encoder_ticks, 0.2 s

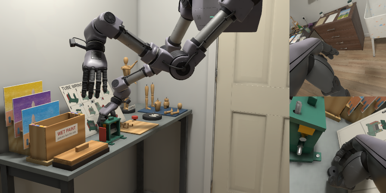R joints 6 33 49 76 -39 -64, 396 -528 32, 0 1 -100, 97 26 0, 34, tips 15 22 125, 23 71 125, 5 72 125, -11 40 66, -27 38 59. L joints 34 -12 91 130 108 -113, 598 198 374, 12 -2 -99, -13 -99 0, 96, tips 15 12 123, 26 -105 124, 5 -106 125, -16 -106 122, -40 -102 103. Torso joints 686. Base. Camera 760 1426 601, -28 -94 -20, -96 28 0
2121,2423,2605,2907,1610,1320,34,15,22,125,23,71,125,5,72,125,-11,40,66,-27,38,59,2434,1916,3080,3532,3276,764,96,15,12,123,26,-105,124,5,-106,125,-16,-106,122,-40,-102,103,686,0,0,2048

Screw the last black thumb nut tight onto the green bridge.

2177,2410,2499,2947,1612,1226,34,15,22,125,22,71,126,5,72,125,-11,40,66,-27,38,60,2434,1916,3080,3533,3277,764,96,15,12,123,26,-105,124,5,-106,125,-16,-106,122,-40,-102,103,686,0,0,2048
